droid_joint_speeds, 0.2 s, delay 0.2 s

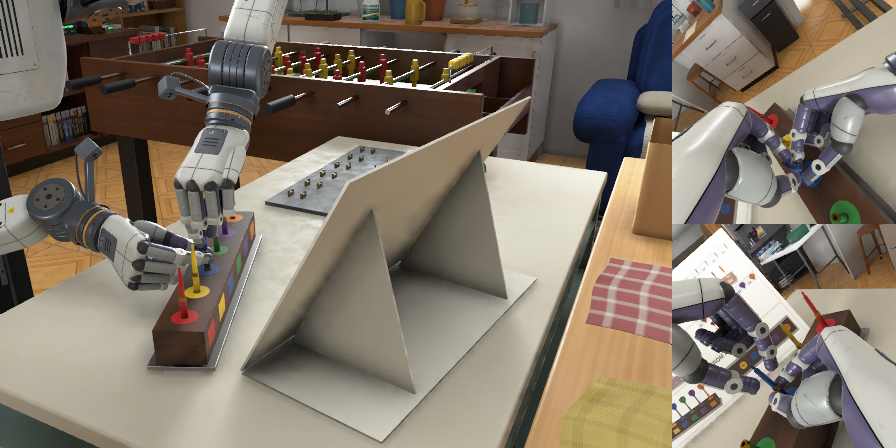R joints -3 4 -49 109 -55 -45 135, 475 83 73, 61 74 -28, 77 -64 0, 0, tips 15 38 124, 16 56 125, 7 44 64, -10 42 57, -22 41 52. L joints 116 33 -143 113 108 -12 -11, 480 87 107, 0 0 -100, -37 93 0, 4, tips 15 -33 125, 15 -61 126, 6 -43 74, -10 -40 66, -21 -39 59. Torso joints 655. Base. Camera 1098 -397 448, -58 71 -40, 78 63 0

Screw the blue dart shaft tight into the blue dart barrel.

[0.00, 0.00, 0.00, -0.01, 0.00, 0.00, 0.01, 1.00, 0.000, 0.000, 0.000, 0.000, 0.000, 0.000, 0.000, 0.000, 0.000, 0.000, 0.000, 0.000, 0.000, 0.000, 0.000, -0.21, 0.28, 0.35, 0.14, -1.62, -0.48, 1.70, 0.96, 0.000, 0.000, 0.000, 0.000, 0.000, 0.000, 0.000, 0.000, 0.000, 0.000, 0.000, 0.000, 0.000, 0.000, 0.000, 0.002, 0.000, 0.000, 0.00]
